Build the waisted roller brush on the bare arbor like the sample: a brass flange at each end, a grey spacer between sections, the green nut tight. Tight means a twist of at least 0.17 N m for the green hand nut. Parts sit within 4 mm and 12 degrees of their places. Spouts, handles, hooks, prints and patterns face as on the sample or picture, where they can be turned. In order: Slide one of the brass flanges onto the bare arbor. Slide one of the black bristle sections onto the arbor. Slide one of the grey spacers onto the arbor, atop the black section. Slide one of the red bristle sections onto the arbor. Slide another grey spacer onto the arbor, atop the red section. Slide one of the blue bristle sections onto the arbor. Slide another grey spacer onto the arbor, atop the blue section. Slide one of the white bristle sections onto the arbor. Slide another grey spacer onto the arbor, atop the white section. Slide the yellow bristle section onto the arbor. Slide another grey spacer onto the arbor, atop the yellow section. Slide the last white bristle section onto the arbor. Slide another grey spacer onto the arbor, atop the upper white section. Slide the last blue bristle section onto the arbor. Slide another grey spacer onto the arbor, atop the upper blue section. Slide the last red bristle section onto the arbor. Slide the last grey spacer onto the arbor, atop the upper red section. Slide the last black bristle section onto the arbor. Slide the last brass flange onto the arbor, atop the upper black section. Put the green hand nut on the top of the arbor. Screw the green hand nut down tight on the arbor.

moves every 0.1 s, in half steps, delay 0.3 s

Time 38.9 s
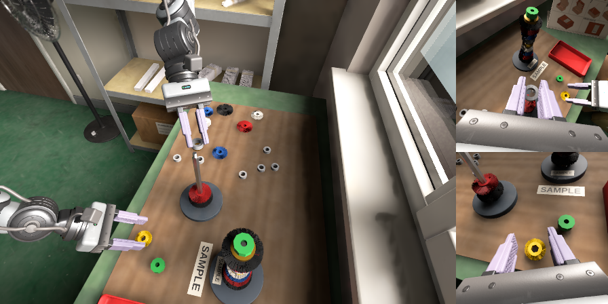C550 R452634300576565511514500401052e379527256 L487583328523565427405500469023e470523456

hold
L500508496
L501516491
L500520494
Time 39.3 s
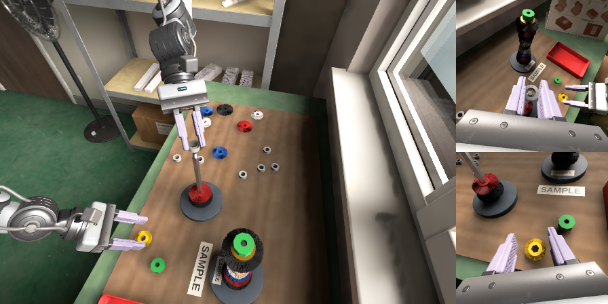C550 R452634300576565511514500401052e379527256 L486583327523564427405500469023e469524454

L500522500
L501524502
L500530500
L499544498
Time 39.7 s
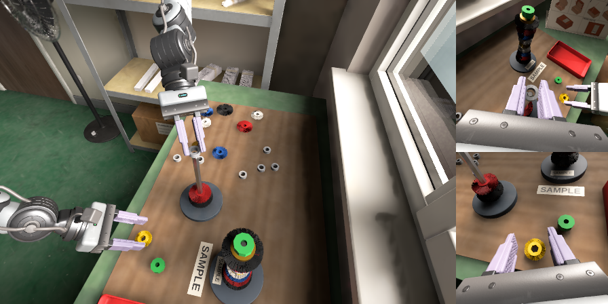C550 R452634300576565511514500401052e379527256 L486586325524564427405500469023e469525453

L500560500
L500578500
L500590500
L498594501
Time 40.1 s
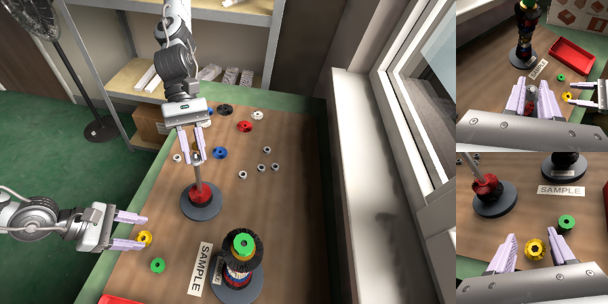C550 R452634300576565511514500401052e379527256 L486594325523564427405500469023e468527451

L501592502
L500586500
L500574500500500500515
L500546500
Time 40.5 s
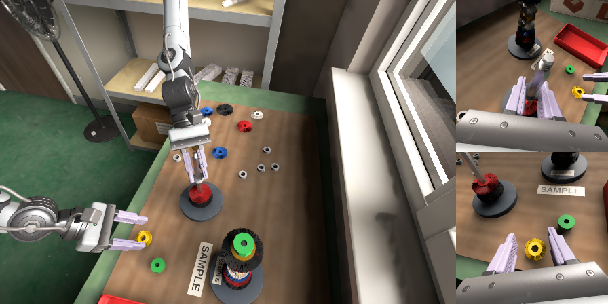C550 R452634300576565511514500401052e379527256 L486614325523564427405500469023e465531444

L501518502
L501504502502500499500
hold
L500500500
